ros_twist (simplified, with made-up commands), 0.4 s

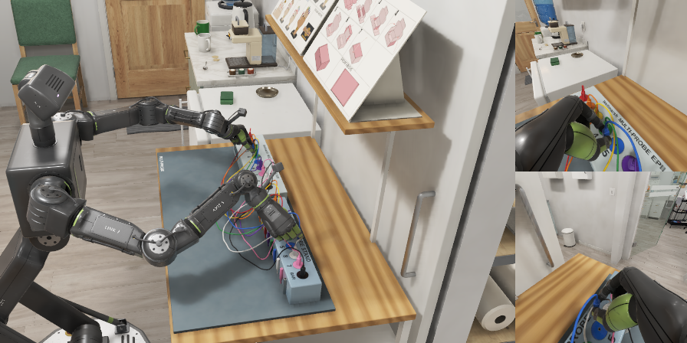R 721 -286 140, 55 15 -82, 26 -97 0, 0, tips 15 37 124, 17 58 126, 7 45 63, -10 43 56, -22 42 51. L 684 233 134, 55 -15 -82, -26 -97 0, 1, tips 17 -35 124, 16 -57 126, 7 -45 63, -10 -43 55, -22 -42 50. Base. Camera 342 -1471 1148, 18 82 -54, 98 -20 2

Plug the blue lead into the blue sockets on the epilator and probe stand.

right_twist: {linear: {x: -0.007, y: 0.006, z: -0.006}, angular: {x: 0.00, y: 0.00, z: 0.00}}
right_gripper: {position: 0.001}
right_thumb: {thumb_x: 0.000, thumb_y: 0.000, thumb_z: 0.000}
right_index: {index_x: 0.000, index_y: 0.000, index_z: 0.000}
right_middle: {middle_x: 0.000, middle_y: 0.000, middle_z: 0.000}
right_ring: {ring_x: 0.000, ring_y: 0.000, ring_z: 0.000}
right_little: {little_x: 0.000, little_y: 0.000, little_z: 0.000}
left_twist: {linear: {x: 0.000, y: 0.002, z: -0.004}, angular: {x: 0.00, y: 0.00, z: 0.00}}
left_gripper: {position: 0.000}
left_thumb: {thumb_x: 0.000, thumb_y: 0.000, thumb_z: 0.000}
left_index: {index_x: 0.000, index_y: 0.000, index_z: 0.000}
left_middle: {middle_x: 0.000, middle_y: 0.000, middle_z: 0.000}
left_ring: {ring_x: 0.000, ring_y: 0.000, ring_z: 0.000}
left_little: {little_x: 0.000, little_y: 0.000, little_z: 0.000}
cmd_vel: {linear: {x: 0.000, y: 0.000}, angular: {z: 0.000}}
